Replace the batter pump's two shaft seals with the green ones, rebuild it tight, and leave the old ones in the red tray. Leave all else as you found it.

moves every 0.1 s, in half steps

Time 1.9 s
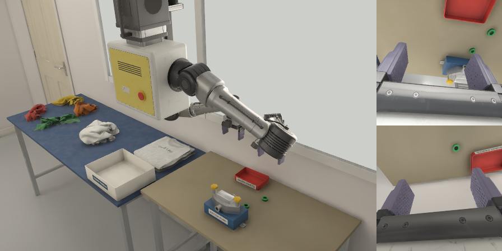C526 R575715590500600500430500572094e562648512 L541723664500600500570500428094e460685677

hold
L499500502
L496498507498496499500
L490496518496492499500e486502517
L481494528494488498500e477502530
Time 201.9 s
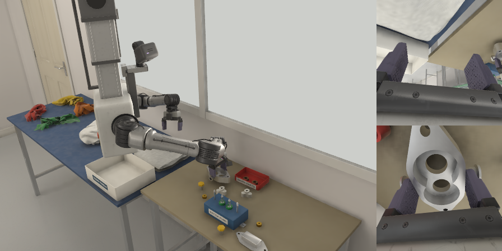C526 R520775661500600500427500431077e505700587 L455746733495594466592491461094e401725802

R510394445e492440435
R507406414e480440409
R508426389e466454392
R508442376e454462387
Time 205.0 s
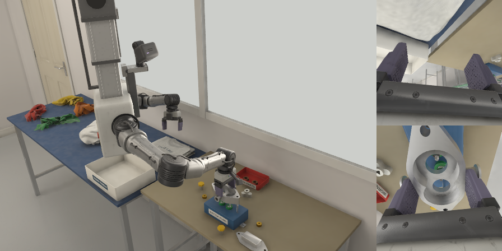C526 R524754586500600500427500431077e469684530 L456746733495594466592491461094e401725802

R503500500
R503500500
R503500500
R501500498
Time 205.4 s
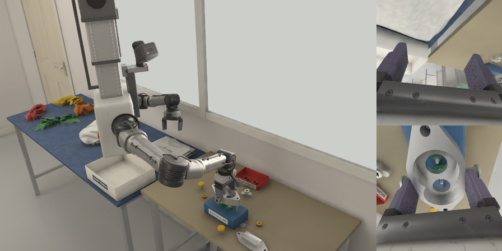C526 R524756587500600500428500431077e470685530 L456746733495594466592491461094e401725802

R501500498
R501500498
R504500498
R504500498
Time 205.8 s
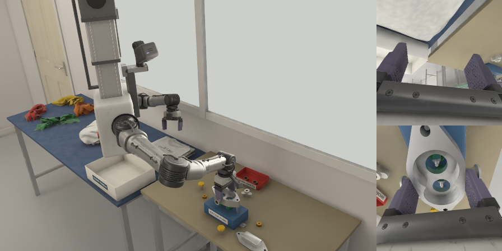C526 R524758586500600500428500431077e470686530 L456746733495594466592491461094e401725802

R504500498
R501500498
R501500498
R503500500
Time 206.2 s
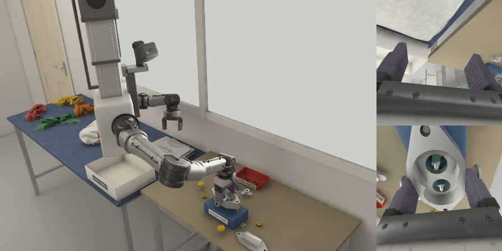C526 R523761586500600500427500431077e471686531 L456746733495594466592491461094e401725802

R503500500
R503500500
R501500498
R503500497
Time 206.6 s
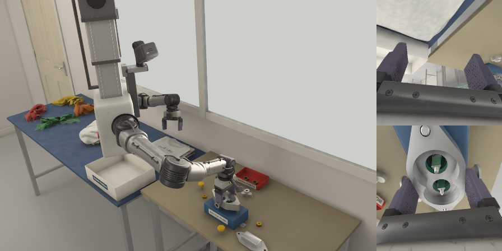C526 R524763587500600500427500431077e471687531 L456746733495594466592491461094e401725802

R504500498
R503500500
R503500500
R501500498
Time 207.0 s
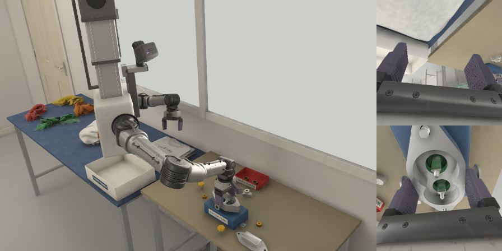C526 R524765587500600500427500431077e472688532 L456746733495594466592491461094e401725802

R503500497
R503502500
R503504500
R503504500
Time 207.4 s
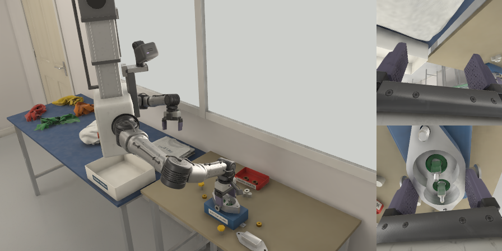C526 R524767586500600500427500431077e472688532 L456746733495594466592491461094e401725802

R503506500
R503506500
R503506500
R503512500
R502490501
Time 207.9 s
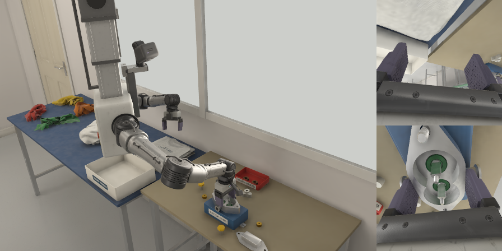C526 R524768586500600500427500431077e473689532 L456746733495594466592491461094e401725802

R503490500
hold
R503490500
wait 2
R503500500500500500510
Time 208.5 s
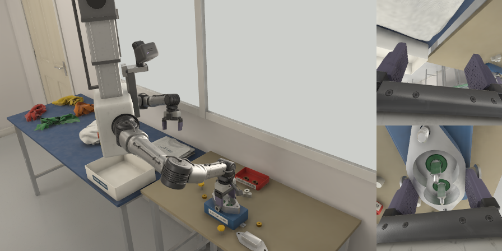C526 R524768586500600500427500431077e472689532 L456746733495594466592491461094e401725802

hold
hold
hold
hold
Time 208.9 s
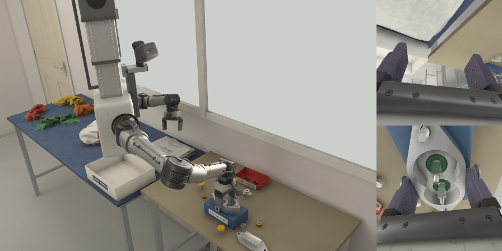C526 R524768587500600500427500431083e472689532 L456746733495594466592491461094e401725802

hold
R497502497
hold
hold
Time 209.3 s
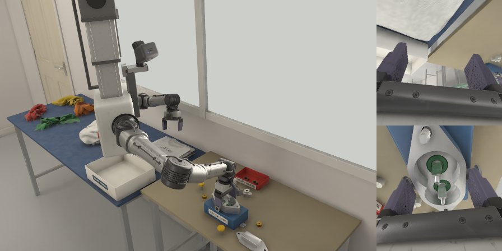C526 R524768586500600500427500431087e472689532 L456746733495594466592491461094e401725802

R500500500
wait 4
R497500500
hold
hold
hold
R500484500
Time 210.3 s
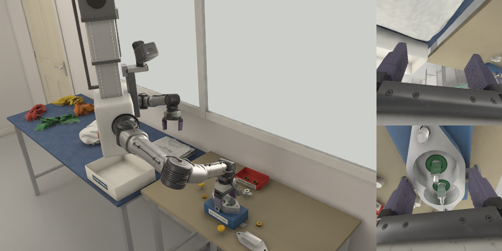C526 R524768586500600500427500431087e472689532 L456746733495594466592491461094e401725802

R499464502
R500440513
R499430528501498498460
R500450565501498498460
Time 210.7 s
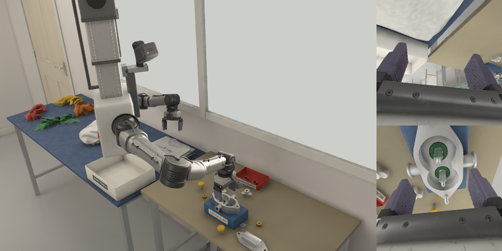C526 R523759588500600500427500431087e471686531 L456746733495594466592491461094e401725802

R497480600500500500460e556492545
R496510625e580498573
R496524631500500500460
R495538627502500501500
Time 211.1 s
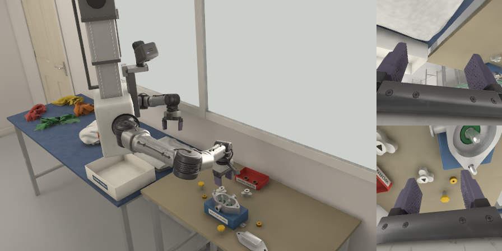C526 R523757612501600500428500431060e485686544 L456746733495594466592491461094e401725802

R494550615
R496568588
R497580556
R498572524
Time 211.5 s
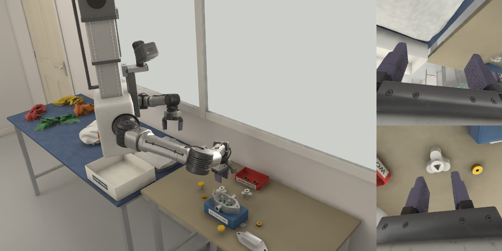C526 R522770631500600500428500431038e496694559 L456746733495594466592491461094e401725802

R500552506
R501526498
hold
hold
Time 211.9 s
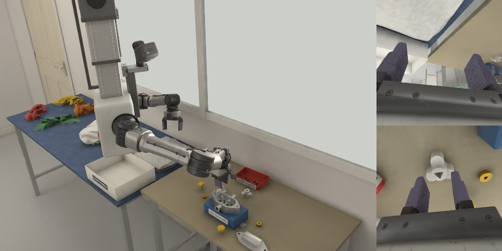C526 R522777632500600500428500431038e496698561 L456746733495594466592491461094e401725802

R500508500e502496501
R500518500
R501526498
R501528498
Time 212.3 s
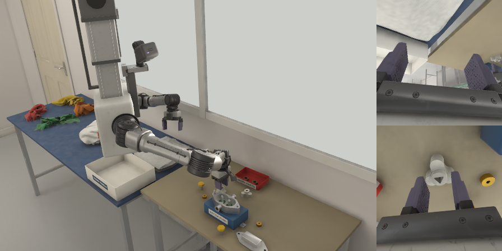C526 R522780631500600500428500431038e497698562 L456746733495594466592491461094e401725802

R500526500
R500520500
R500512500
hold
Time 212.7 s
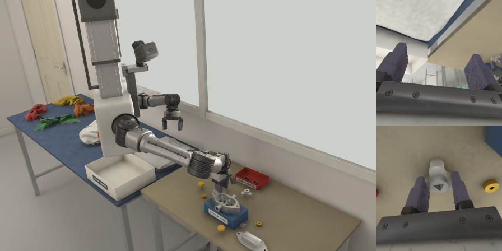C526 R522784631500600500428500431038e497701563 L456746733495594466592491461094e401725802

hold
R500500500500500500477
hold
hold
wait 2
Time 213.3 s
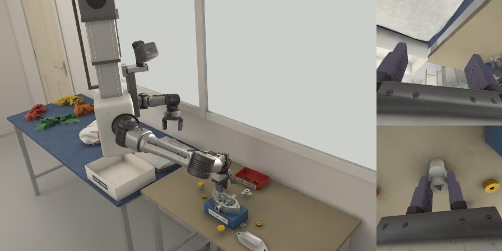C526 R522784631500600500428500431026e497701563 L456746733495594466592491461094e401725802

hold
hold
hold
R500486500
R501468498
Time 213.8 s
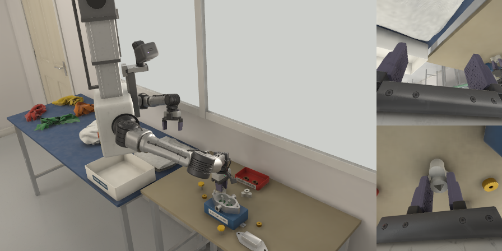C526 R522783632500600500428500431026e497701563 L456746733495594466592491461094e401725802

R503444497
R502426494
R501418483
R504422464e483454462
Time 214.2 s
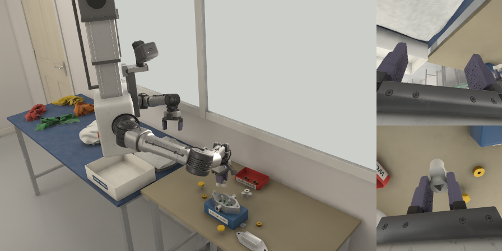C526 R522768629500600500428500431026e495694559 L456746733495594466592491461094e401725802

R506432434
R510440408
R511452391
R512460387
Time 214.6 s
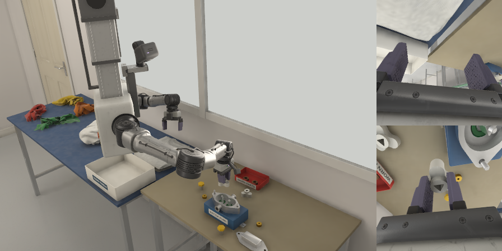C526 R524756610500600501428500431026e486687545 L456746733495594466592491461094e401725802

R513466385
R512468387
R511480394e444490452
R510496408e455492464
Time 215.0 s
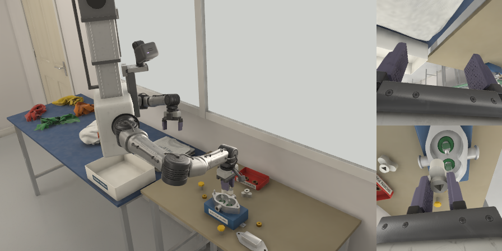C526 R526751590500600501428500431026e472685532 L456746733495594466592491461094e401725802

R507516443
R504524477
R501520496
R502508501
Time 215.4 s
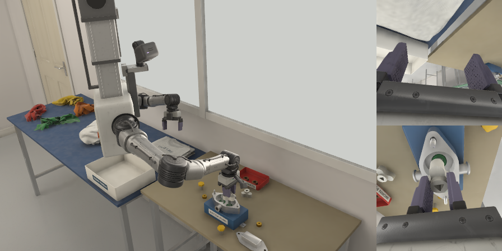C526 R527755582500600500428500431026e469685530 L456746733495594466592491461094e401725802

hold
hold
R500502500
R500506500
R500510500
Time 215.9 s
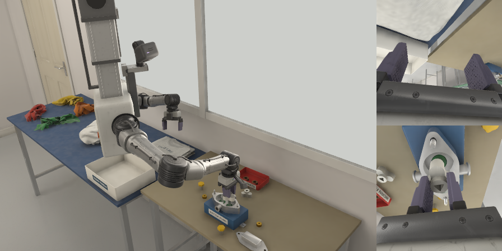C526 R527755582500600500428500431026e469685530 L456746733495594466592491461094e401725802

R500512500
R500512500
R500510500
R500510500
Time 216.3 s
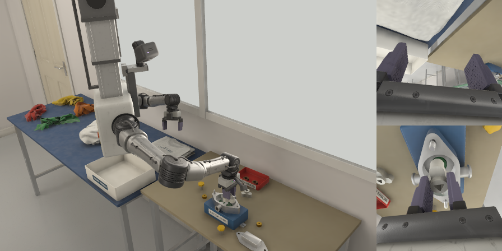C526 R527758582500600500428500431026e470686530 L456746733495594466592491461094e401725802

R500512500
R500512500
R500512500
R501510498
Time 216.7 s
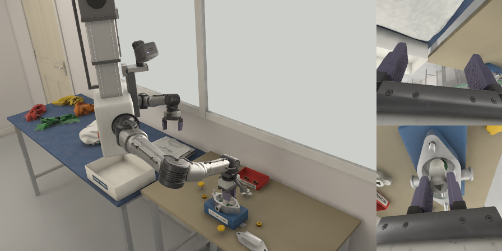C526 R527760582500600500428500431026e470687531 L456746733495594466592491461094e401725802

R500510500
R500512500
R500512500
R500512500
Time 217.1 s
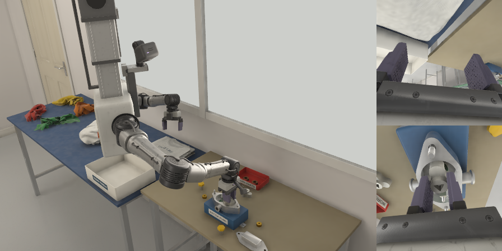C526 R527763582500600500428500431026e471687531 L456746733495594466592491461094e401725802

R500510500
R500512500
R500512500
R500512500
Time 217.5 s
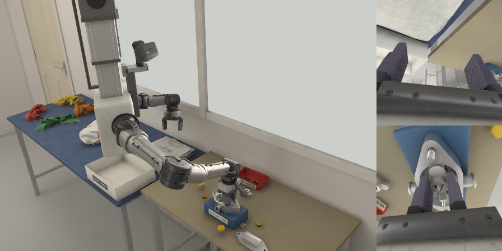C526 R527765582500600500428500431026e471688531 L456746733495594466592491461094e401725802

R500510500
R500510500
R500512500
R500500500
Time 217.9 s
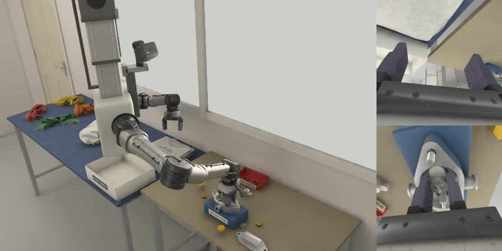C526 R527766582500600500428500431026e472689532 L456746733495594466592491461094e401725802

hold
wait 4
R500500500500500500510
hold
hold
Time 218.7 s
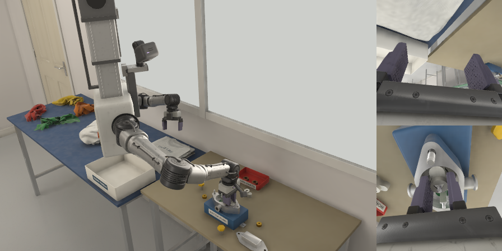C526 R528766582500600500428500431026e472689532 L456746733495594466592491461094e401725802

hold
hold
hold
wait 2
R500484500
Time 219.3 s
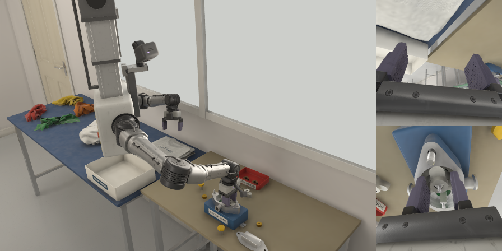C526 R527766582500600500428500431036e472689532 L456746733495594466592491461094e401725802

R502468501
R508450512
R518444528500500500503
R536470557
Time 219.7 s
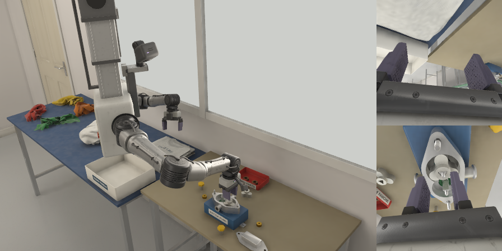C526 R529758585500600500428500431036e472687532 L456746733495594466592491461094e401725802

R552508584
R560534599
R564542601e583518594
R563544598e576520599
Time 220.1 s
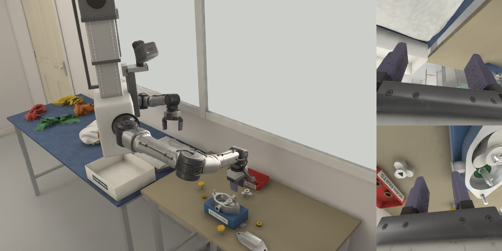C526 R541762603500600500428500431039e487689547 L456746733495594466592491461094e401725802

R562544597e568526602
R555550589e553534595
R547550574e543532589
R529548546
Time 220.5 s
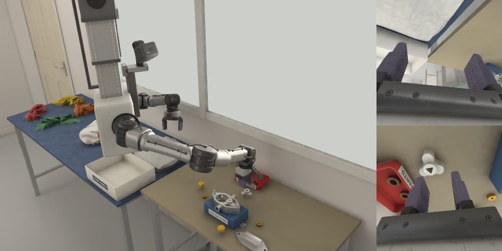C526 R552772621499600500428500431039e499695567 L456746733495594466592491461094e401725802

R513538519
R502524501
hold
hold
